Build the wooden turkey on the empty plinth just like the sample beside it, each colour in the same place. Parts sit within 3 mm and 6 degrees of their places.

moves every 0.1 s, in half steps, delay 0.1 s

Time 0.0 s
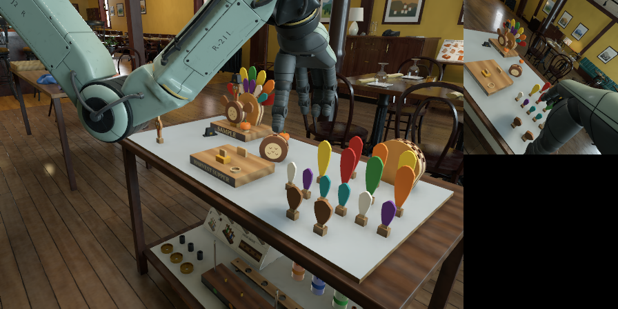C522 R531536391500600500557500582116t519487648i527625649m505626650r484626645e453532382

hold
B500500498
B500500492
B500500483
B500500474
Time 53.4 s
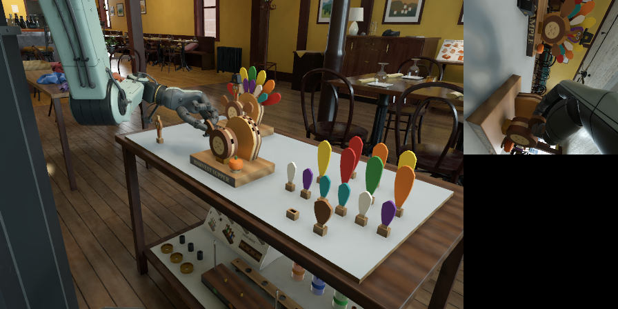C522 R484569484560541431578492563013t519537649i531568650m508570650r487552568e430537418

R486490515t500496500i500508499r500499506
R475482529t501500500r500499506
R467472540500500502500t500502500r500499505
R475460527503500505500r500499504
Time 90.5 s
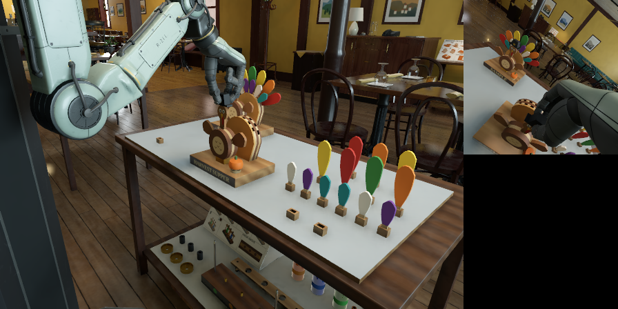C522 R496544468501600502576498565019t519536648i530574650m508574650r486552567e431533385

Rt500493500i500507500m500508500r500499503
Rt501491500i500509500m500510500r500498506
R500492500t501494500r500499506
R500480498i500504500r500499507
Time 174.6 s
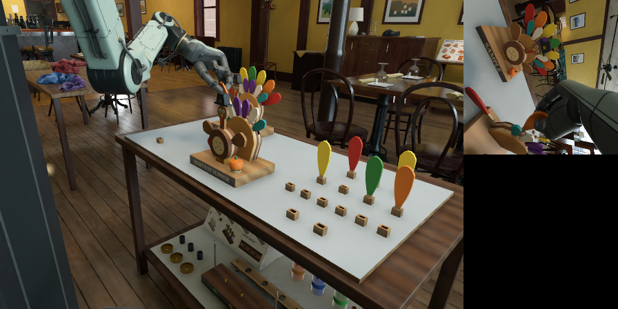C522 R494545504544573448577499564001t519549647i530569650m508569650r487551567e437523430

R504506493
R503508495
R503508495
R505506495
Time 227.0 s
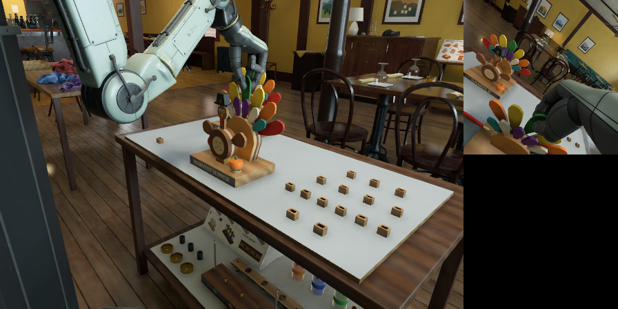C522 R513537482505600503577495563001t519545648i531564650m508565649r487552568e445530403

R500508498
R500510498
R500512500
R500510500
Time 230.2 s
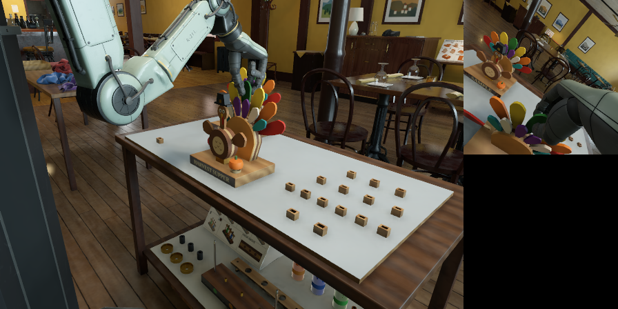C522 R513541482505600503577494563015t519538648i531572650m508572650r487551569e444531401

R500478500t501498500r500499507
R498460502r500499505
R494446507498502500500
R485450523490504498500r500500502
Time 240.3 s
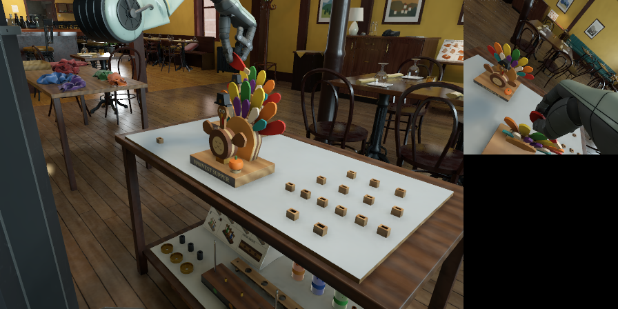C522 R504519492492599494582510557000t520547649i530567650m507565650r487551567e445494409

R540486441529500517500
R539492443529500517500
R541498444529498517500
R541504444529498517500
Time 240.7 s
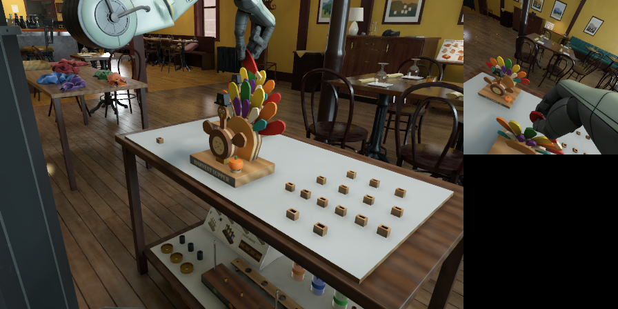C522 R512516480479596517580507560000t520547649i530567650m507565650r487551567e444496398

R542512442529500517500
R542516442529500519500
R541516444529498519500
R541518444529498517500
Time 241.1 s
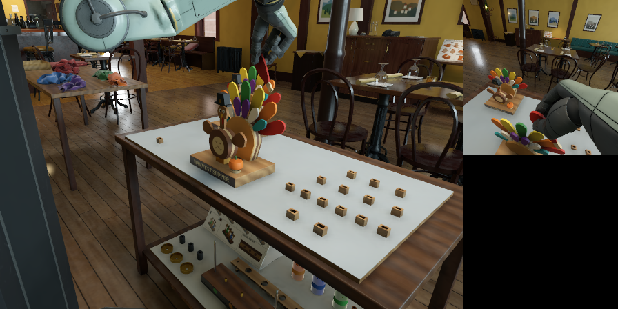C522 R521518468466586537578504562000t520547649i530567650m507565650r487551567e444497392

R541520444529500519500
R541522444529500519500
R541522444529498519500
R541522444527498518500
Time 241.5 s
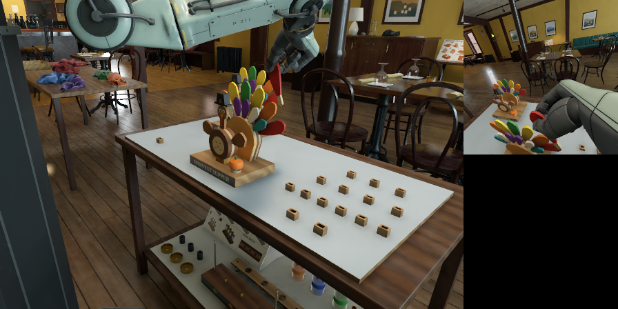C522 R530522456454570555577500563000t520547649i530567650m507565650r487551567e449496390

R541522444527498518500
R538522447527498518500
R535520452525498518500
R532520456521500517500t502519493m500491496
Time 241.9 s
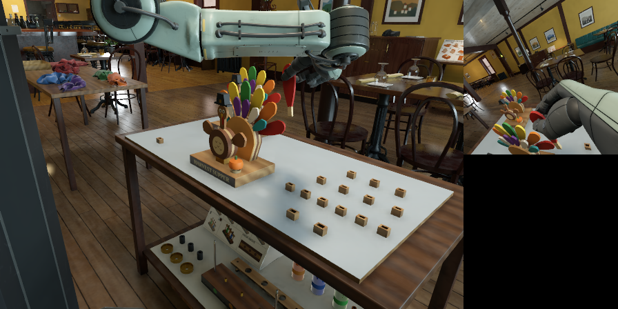C522 R539526444445549568576497564000t520547649i530567650m507565650r487551567e462493386

R527516463515500514500
R518510475510498508500
R509506486507500504500
hold
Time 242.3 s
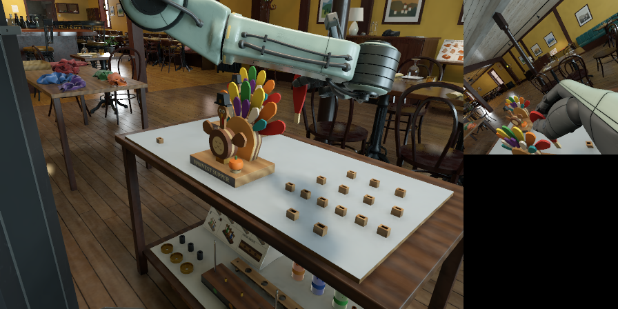C522 R544528437440535572576496565000t520547649i530567650m508566650r487551567e474488383

Rt502514495i499492497m499493497
Rt502513495
hold
R500504500
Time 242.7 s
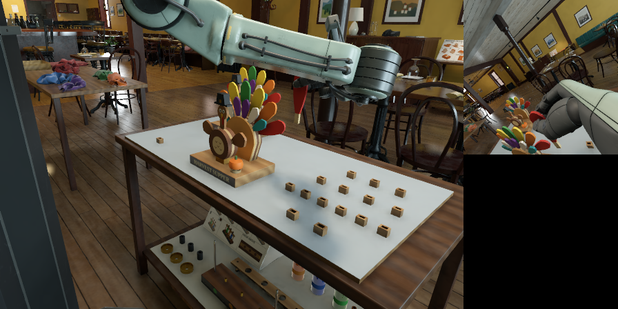C522 R544529437441534573577496564001t520546649i530566650m508566650r487551567e474488382

R500512500e504510501
R500524500e502524500
R500536500e502534500
R500546500e506536499
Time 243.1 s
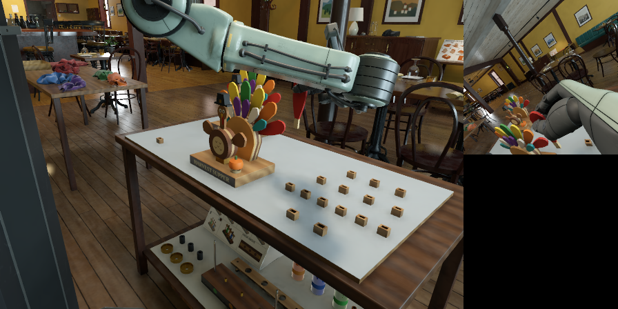C522 R544533437441534573577496564001t520546648i530566650m508566650r487551567e475490382

R502546500e506536499
R500540500e502538500
R500534500e500538500
R500534500e500538500
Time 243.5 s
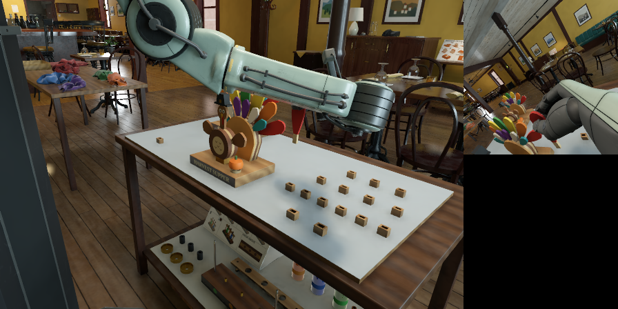C522 R544543437441534573577496564001t520546648i530566650m508566650r487551567e476498382

R500536500e502538500
R500536500e500538500
R500536500e500538500
R500536500e500538500
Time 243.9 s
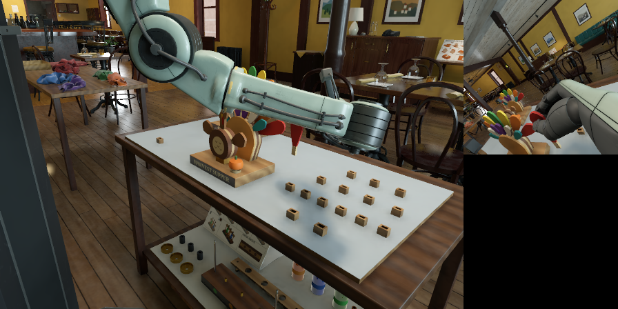C522 R544551437441534573577496564001t520546648i530566650m508566650r487551567e475507382

R500536500e500538500
R500536500e500538500
R500536500e500538500
R500534500e500538500
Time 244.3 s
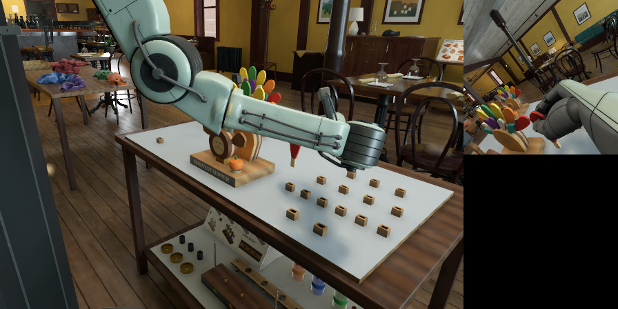C522 R544559437441534573577496564001t520546648i530566650m508566650r487551567e475515382

R498526500e496540501
R498514500e496528501
hold
hold
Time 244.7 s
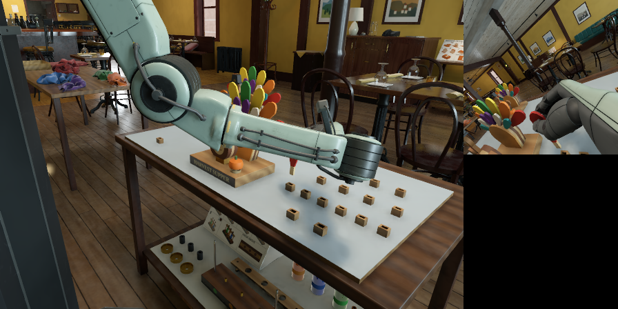C522 R544564437441534573577496564001t520546648i530566650m508566650r487551567e475523382

R500500500
hold
hold
R500504500
R500508500
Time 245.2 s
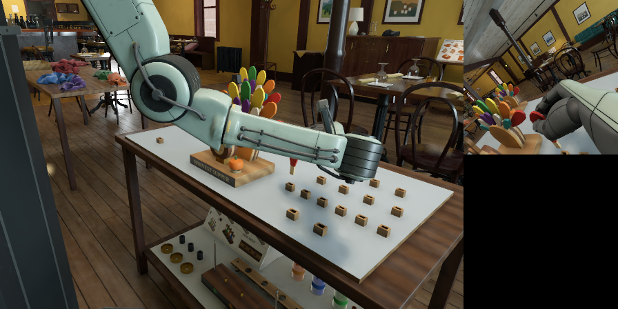C522 R544564437441534573577496564001t520546648i530566650m508566650r487551567e475523382

R500512500
R500514500
R500514500
R500512500
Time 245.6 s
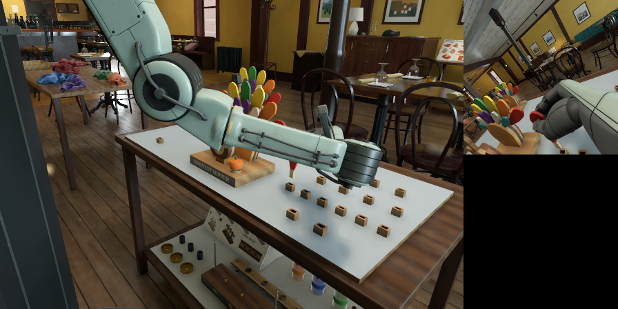C522 R544566437441534573577496564001t520546648i530566650m508566650r487551567e476522382

hold
hold
hold
R500504500
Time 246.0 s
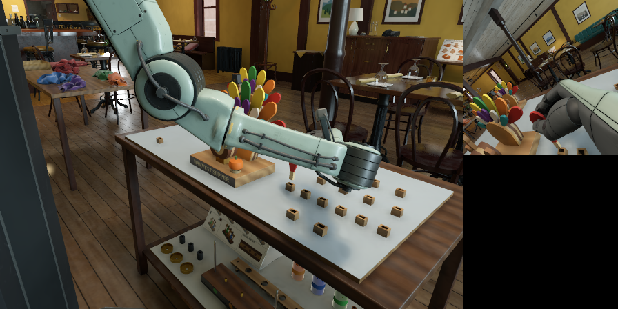C522 R544568437441534573577496564001t520546648i530566650m508566650r487551567e476522382

R498506500502500500500
R498508500504502499500
R498510500
R498510500502502498500
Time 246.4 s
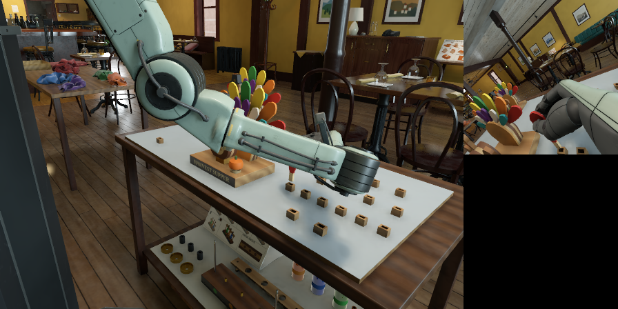C522 R543569437441533574577495564001t520546648i530566650m508566650r487551567e477522382

R498508500
R498508500
R500510500
R500510500
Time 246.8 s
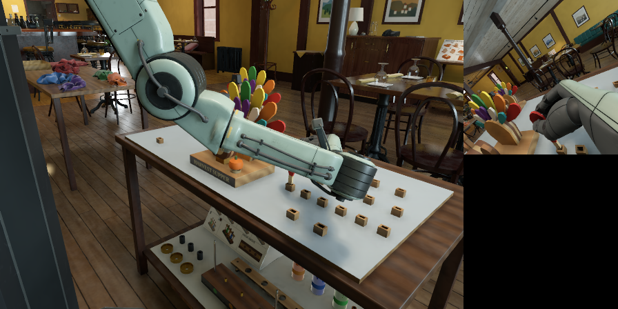C522 R543571437442533575577494563001t520546648i530566650m508566650r487551567e477522382

R500510500
R500510500
R500510500
R500508500
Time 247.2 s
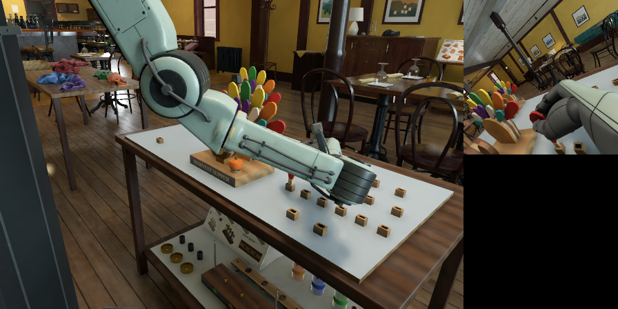C522 R543573437442533575577494563001t520546649i530566650m508565650r487551567e479521381

R500508500
R500508500
R500508500
R500506500
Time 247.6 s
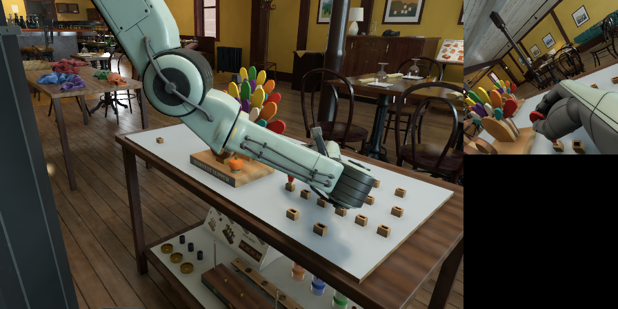C522 R543575437442533575577494563001t520546649i530566650m508565650r487551567e480520381

hold
Rt502515495m500492496
Rt502517494i498491496m500491495
hold
Rt501507498i499496499m499496499
